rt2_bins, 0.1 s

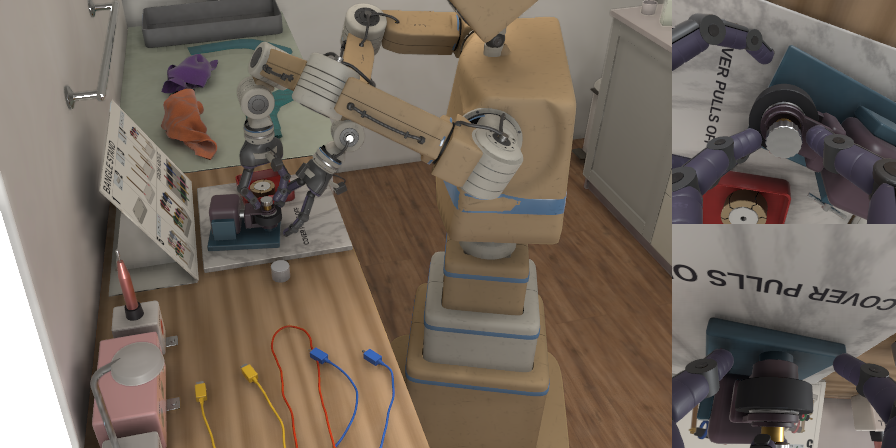R 448 101 846, 57 35 -74, -53 85 0, 71, tips 0 -44 146, 0 43 147. L 475 111 902, 1 0 -100, 74 68 1, 31, tips 0 24 146, 0 -24 146. Base. Camera 76 1286 1711, 17 -80 -58, -98 -18 -4

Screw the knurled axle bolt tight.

0 128 128 128 128 128 128 112 128 128 128 128 128 128 128 128 128 128 128 171 193 128 128 128 128 128 128 128 128 128
